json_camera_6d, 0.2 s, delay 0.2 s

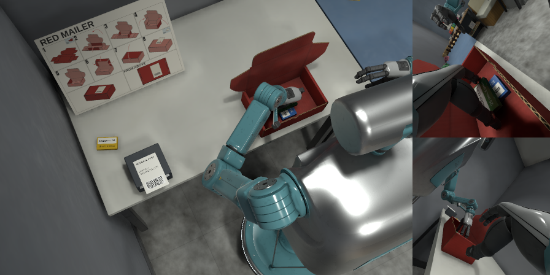R 514 -178 1346, -76 33 56, -63 -16 -76, 68, tips 15 5 124, 21 88 125, 4 88 125. L 269 -119 1435, -8 16 98, -91 40 -14, 96, tips 15 12 123, 21 -102 125, 4 -106 125. Base. Camera 2122, 0 -34 -94
{"right": {"position": [0.514, -0.178, 1.346], "rotation": [0.158, 0.929, -0.334, -0.634, -0.164, -0.756], "gripper": 0.068, "thumb": [0.015, 0.005, 0.124], "index": [0.021, 0.088, 0.125], "middle": [0.004, 0.088, 0.125]}, "left": {"position": [0.269, -0.119, 1.435], "rotation": [0.414, 0.904, -0.109, -0.906, 0.398, -0.142], "gripper": 0.096, "thumb": [0.015, 0.012, 0.123], "index": [0.021, -0.102, 0.125], "middle": [0.004, -0.106, 0.125]}, "base": [0.000, 0.000, 0.000]}

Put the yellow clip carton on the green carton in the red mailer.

{"right": {"position": [0.514, -0.178, 1.346], "rotation": [0.158, 0.929, -0.334, -0.634, -0.164, -0.756], "gripper": 0.068, "thumb": [0.015, 0.004, 0.124], "index": [0.021, 0.088, 0.125], "middle": [0.004, 0.089, 0.125]}, "left": {"position": [0.263, -0.134, 1.388], "rotation": [0.421, 0.901, -0.107, -0.903, 0.405, -0.144], "gripper": 0.096, "thumb": [0.015, 0.012, 0.123], "index": [0.021, -0.106, 0.124], "middle": [0.004, -0.106, 0.125]}, "base": [0.000, 0.000, 0.000]}
